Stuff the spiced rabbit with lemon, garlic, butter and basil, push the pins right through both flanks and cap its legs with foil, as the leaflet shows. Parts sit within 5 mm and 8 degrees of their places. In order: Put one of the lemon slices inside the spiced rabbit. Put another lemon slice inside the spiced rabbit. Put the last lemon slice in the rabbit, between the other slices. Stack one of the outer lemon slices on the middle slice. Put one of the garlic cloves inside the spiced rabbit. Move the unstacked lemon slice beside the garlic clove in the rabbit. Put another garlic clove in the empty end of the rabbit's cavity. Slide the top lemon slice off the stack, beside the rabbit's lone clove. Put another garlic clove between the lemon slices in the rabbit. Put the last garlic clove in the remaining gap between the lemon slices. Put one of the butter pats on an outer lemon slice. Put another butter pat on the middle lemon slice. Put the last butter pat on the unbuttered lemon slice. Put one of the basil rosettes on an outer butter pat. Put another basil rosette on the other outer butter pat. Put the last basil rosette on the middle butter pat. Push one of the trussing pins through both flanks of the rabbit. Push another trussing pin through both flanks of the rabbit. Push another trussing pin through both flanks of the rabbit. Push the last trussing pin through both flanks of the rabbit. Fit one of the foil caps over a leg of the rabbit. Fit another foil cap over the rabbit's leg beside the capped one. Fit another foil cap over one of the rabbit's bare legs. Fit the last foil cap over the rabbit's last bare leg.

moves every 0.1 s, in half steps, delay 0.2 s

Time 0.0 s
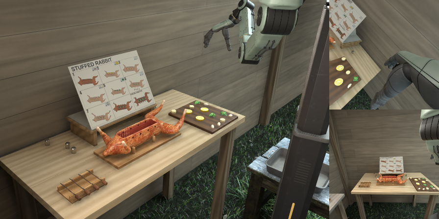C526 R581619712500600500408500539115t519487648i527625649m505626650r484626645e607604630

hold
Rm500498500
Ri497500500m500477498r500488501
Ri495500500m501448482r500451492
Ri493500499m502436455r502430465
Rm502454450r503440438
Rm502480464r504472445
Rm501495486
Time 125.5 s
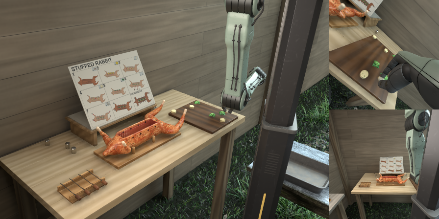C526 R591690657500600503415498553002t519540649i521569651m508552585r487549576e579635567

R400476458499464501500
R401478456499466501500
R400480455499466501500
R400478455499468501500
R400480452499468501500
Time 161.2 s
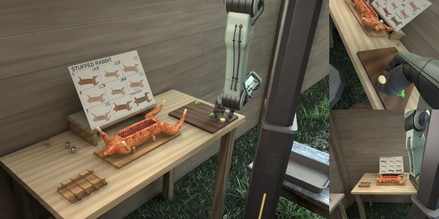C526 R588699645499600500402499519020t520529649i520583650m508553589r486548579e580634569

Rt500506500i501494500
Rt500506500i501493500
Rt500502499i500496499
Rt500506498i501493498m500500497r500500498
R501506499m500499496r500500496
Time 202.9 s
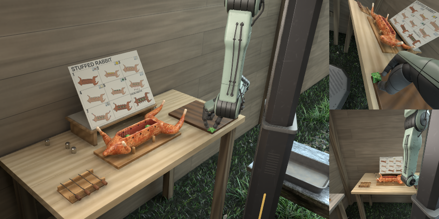C526 R570699622499600500400499494010t520536649i521577650m508552590r486548580e571636549

Rt500489500i499511500
Rt500491500i499509500
hold
hold
hold
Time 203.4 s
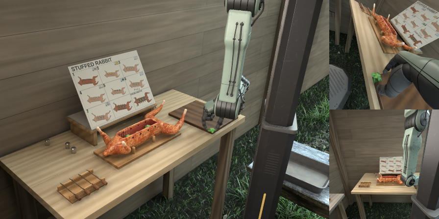C526 R570699622499600500400499494029t520523649i520589650m508552590r486548580e571636549

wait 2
R501500490
R501500482
R501500479
R499504480500502500500
R500508489
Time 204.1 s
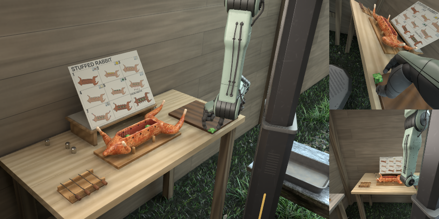C526 R570699620499600500400499494030t520522649i520590650m508552590r486548580e570635546

R501512496
hold
hold
R499500499
Rt500505500i500497500
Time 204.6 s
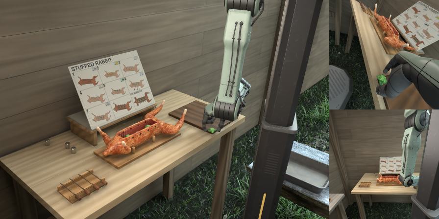C526 R570701618499600500400499495030t520522649i520590650m508552590r486548580e569635545

Rt500507500i500495500
Ri500495500
Rt500505500i500495500
Rt500499500i500499500
Rt500503499i500496499m500500498r500500499
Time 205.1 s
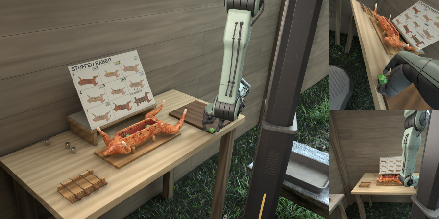C526 R570701617499600500400499495022t520528649i520586650m508552590r486548580e569635545

Rm500500496r500500497
Rt500505499i500496499r500500496
Rm500500496
Rm500500497r500501497
Rm500500497
R500496500
R500488500
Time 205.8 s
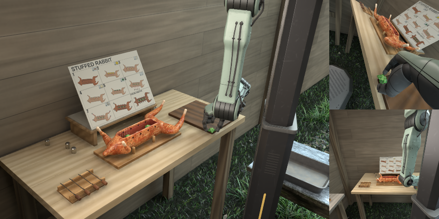C526 R570701617499600500400499495021t519529648i520585650m508552584r486549575e569635545

R499474499
R494460497
R476450491500494500500
R447446480500488500500
R426448471500484500500
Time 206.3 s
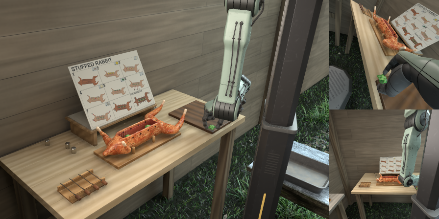C526 R569694617500600500400500494021t519529648i520585650m508552582r486549574e569635543

R413454464501480501500
R410460465500478503500
R413466467500478503500
R416470470500478503500
R416474470500478503500
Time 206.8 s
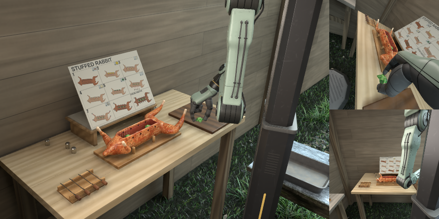C526 R547681608501600501403501477021t519529648i520585650m508552582r486549574e573634535

R414478471499478504500
R414482471500478506500
R414484471502478504500
R411486472500478503500
R407490470499476504500
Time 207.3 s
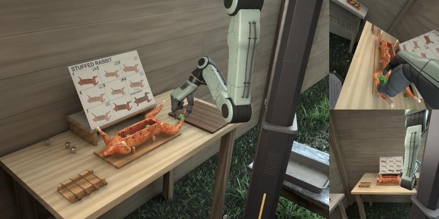C526 R524674600500600502410501457021t519529648i520585650m508552582r486549574e579635539

R404494470499476504500
R400496469499476504500
R396498468499476504500
R399500468499476504500
R408500469499478504500
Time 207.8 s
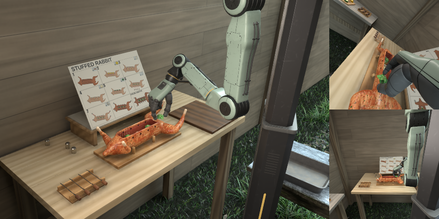C526 R498672592499600503422501437021t519529648i520585650m508552582r486549574e573636553

R427498475500482503500
R449498485500488503500
R476500494499494504500
R493500499
R500500500499500501500
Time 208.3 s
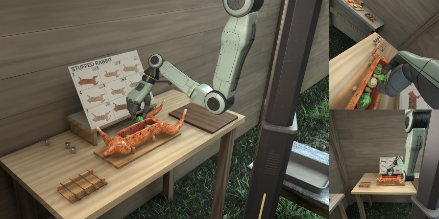C526 R478672585498600503434501425021t519529648i520585650m508552582r486549574e563635561

hold
R500506500
R504522496
R508536494
R507544496
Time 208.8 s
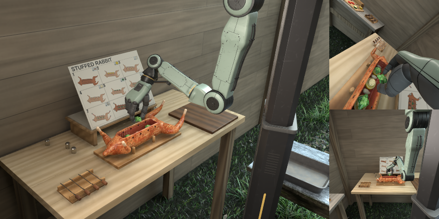C526 R478673585497600502434500425021t519529648i520585650m508552582r486549574e564635560

R503546497
R501542499
R500534500
R500526500
R500516500t500502500i500498500r500500499
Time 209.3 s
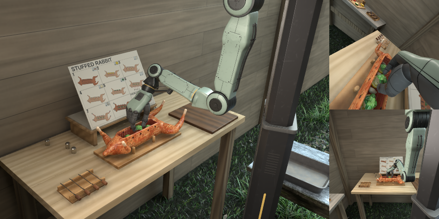C526 R479685584498600502434500425021t519529648i520585650m508552582r486549574e566635559

R500508500t500501500i500499500r500500499
Rt500499500i500501500r500500501
Rr500500501
Rt500499500i500501500
Rt500499500i500501500
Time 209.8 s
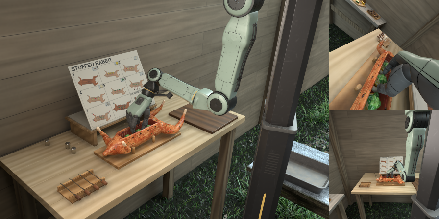C526 R479688584497600502434500425023t519527648i520586650m508552582r486549574e566635558

Rt500498500i500502500
hold
Rt500497500m500500503r500500502
Rm500500505r500499504
Rm500500505r500499504
Rr500499503
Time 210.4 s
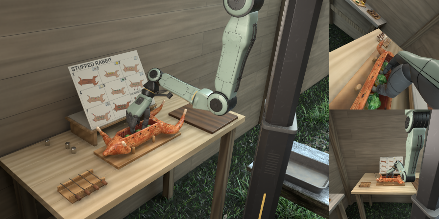C526 R479688584497600502434500425027t519525648i520588650m508552585r486549576e566635558

Rm500500502
Rm500500502r500500501
hold
R500496500
R500482500
R500468500
R500454500
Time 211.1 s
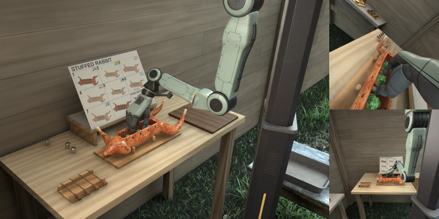C526 R479687584497600502434500425027t519524648i520588650m508552589r486548579e566635558

R500448500
R500452500
R500464500
R500482500
hold
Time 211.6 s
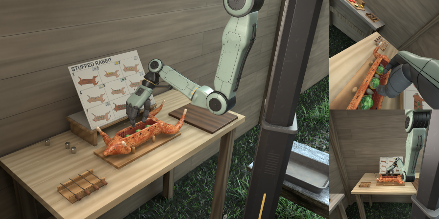C526 R479675584497600502434500425027t519524648i520588650m508552589r486548579e565635559

hold
R522492512499508499500t501502500i500498500
R545482528499518499500t500506500i500495500
R562474539499526499500t500509500i500491500
R572472543497530497500t500506500
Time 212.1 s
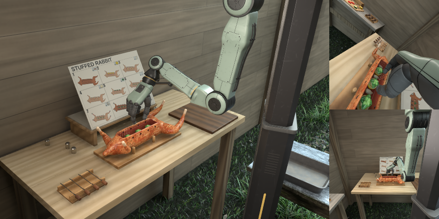C526 R483672586498600502431500428026t519525648i520588650m508552589r486548579e567636558

R563476538498526496500i500496499m500500499r500500499
R545484528498520496500t500499500i500499500m500501500r500500501
R523492516t500502500i500497500
Rt500504500m500500501r500500501
R500500500501500499500t500501500i500499500
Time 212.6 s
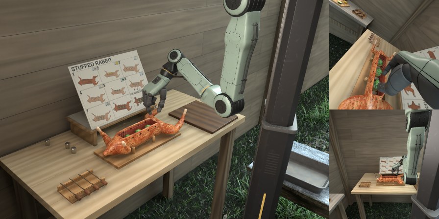C526 R498666595499600500416499446016t519531648i520580650m508552589r486548580e573636553

Rt500504499i500497499m500500498r500500497
Rt500501500i500499500m499500500r500500499
Rt500503500i500497500m500500499r500500499 B500500503
Rm500500498r500501498 B500500510
Rt500499500i500501500m500500501r500500501 B500500517
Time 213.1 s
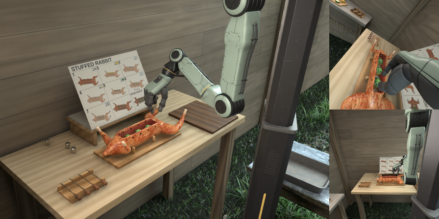C526 R498666596500600500416500446010t520535648i521577650m508552589r486548578e573636553

Rt500499500i500501500 B500500523
B500500530
R499500499 B500500536
B500500541
B500500546
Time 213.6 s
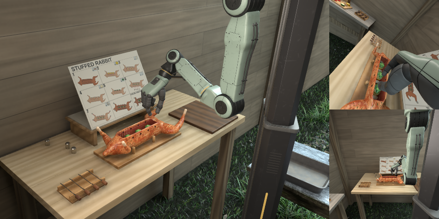C526 R495666587500600500421500439010t520536648i521577650m508552589r486548579e572636552

B500500551
B500500556
B500500559
B500500562
B500500564
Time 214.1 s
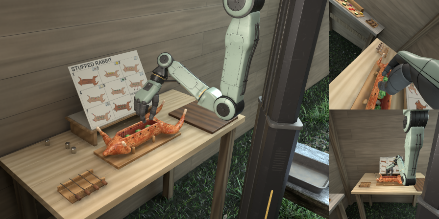C526 R489666568500600500434500425010t520536648i521577650m508552589r486548579e572636548

R502500499 B500500566
B501500567
B501500568
B500500568
B500500566
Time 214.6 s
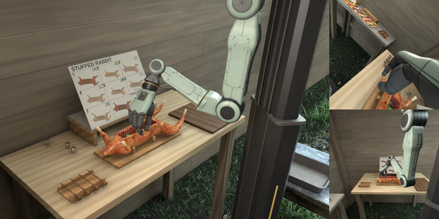C526 R487666541500600500455500411010t520536648i521577650m508552589r486548579e573636542

B500500564
B500500562
B500500559
B500500556
B500500552
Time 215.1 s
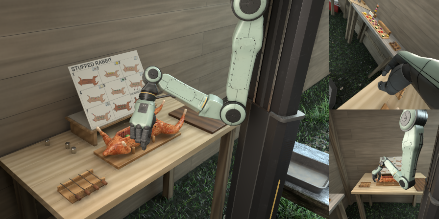C526 R492666516500600500479500402010t520536648i521577650m508552589r486548579e575636538

B500500547
B500500541
B500500535
B500500530
B501500524
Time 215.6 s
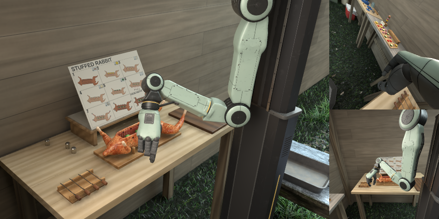C526 R500666498500600500497500400010t520536648i521577650m508552589r486548579e577636535

B501500517
R498500502 B500500510
B501500504
B509500502
B518500504
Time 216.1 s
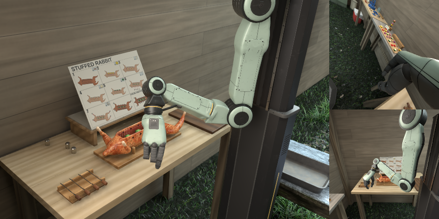C526 R503666492500600500504500400010t520536648i521577650m508552589r486548579e577636534

B522500506
B515500505
hold
hold
hold
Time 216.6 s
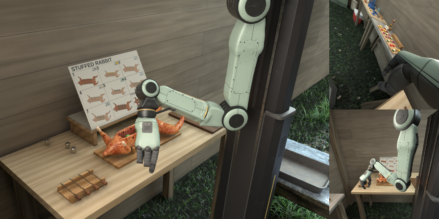C526 R497667484500600500505500400010t520536648i521577650m508552589r486548580e571636529

hold
hold
hold
hold
hold
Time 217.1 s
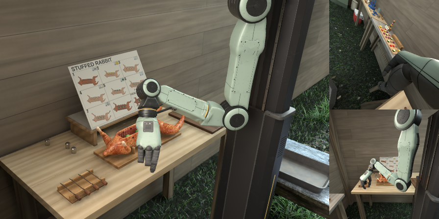C526 R498666485500600500505500400010t520536648i521577650m508552589r486548580e572636529

hold
hold
E490500
E466499
E432497
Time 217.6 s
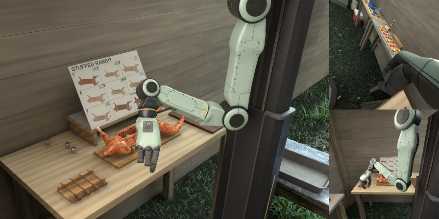C526 R498666486500600500505500400010t520536648i521577650m508552589r486548580e572636529

E401495
E382494
E380495
E396496
E427497
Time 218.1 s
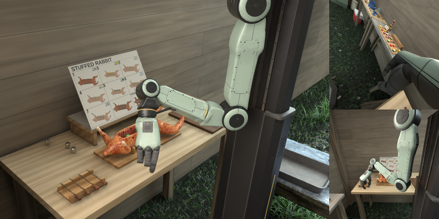C526 R498666486500600500505500400010t520536648i521577650m508552589r486548580e572636529

hold
hold
hold
hold
hold
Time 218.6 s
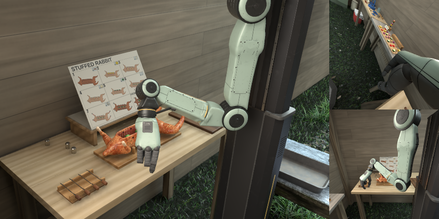C526 R498666486500600500505500400010t520536648i521577650m508552589r486548580e572636529

hold
hold
R483508507499508503500
R464516514500518504500
R451522520501524509500
R440526524500530512500
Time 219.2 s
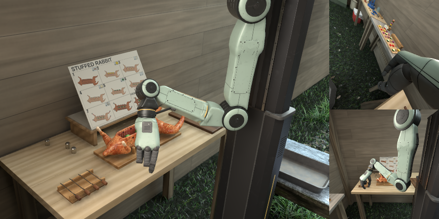C526 R495667487499600500501500400010t520536648i521577650m508552589r486548580e572636529

R435530527502534511500
R431530529503534512500
R431530529504534514500
R430530527505534513500
R428532528505534513500
